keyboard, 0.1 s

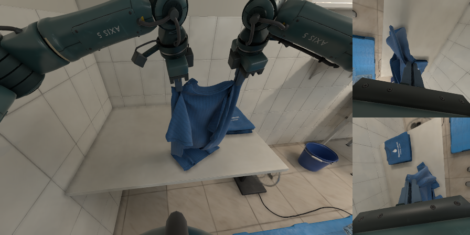R 215 153 428, 19 87 45, 18 42 -89, 4. L 8 157 386, 11 90 43, -17 -40 90, 3. Base. Head 0 36. Camera 1445, 0 59 81, 100 0 0

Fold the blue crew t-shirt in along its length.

B -5 7 -0.4
